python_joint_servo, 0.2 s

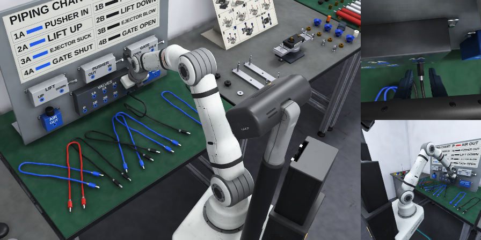R joints 22 30 96 7 27 -12, 673 -229 84, 44 -12 -89, -26 -97 0, 28. Torso joints 350. Base. Camera -219 809 1222, 37 -62 -69, -83 -55 4
arm.servo_j([0.376, 0.517, 1.681, 0.120, 0.474, -0.205])
arm.gripper.move(0.028)
torso.move(0.350)
base.move(0.000, 0.000, 0.000)

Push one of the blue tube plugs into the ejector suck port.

arm.servo_j([0.367, 0.411, 1.777, -0.060, 0.480, 0.116])
